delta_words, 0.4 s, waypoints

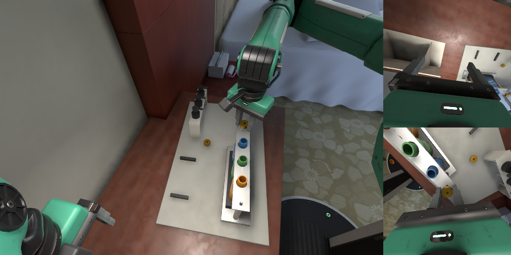R 127 455 373, 1 100 0, -76 0 65, 27. L -191 352 25, 0 100 0, 26 0 97, 110. Camera 1414, -6 78 63, 100 7 0

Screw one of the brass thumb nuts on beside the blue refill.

R down 8 tipaway 0 close 26 L right 0
